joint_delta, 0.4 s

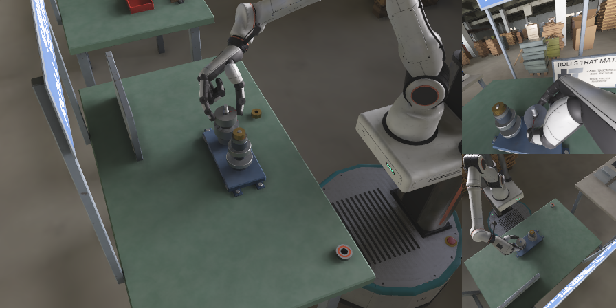R joints 39 23 102 46 72 -75, 627 -151 141, 6 70 -71, 100 -9 -1, 39, tips 21 24 177, 21 106 178, 9 64 89, -15 61 79, -31 60 72. Torso joints 438. Base. Camera 934 808 1111, -21 -62 -76, -94 34 -2

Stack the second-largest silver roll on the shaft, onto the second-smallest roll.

R500500500499500501554t501464500i500542498m500498517r500498508l501496511 B500500500
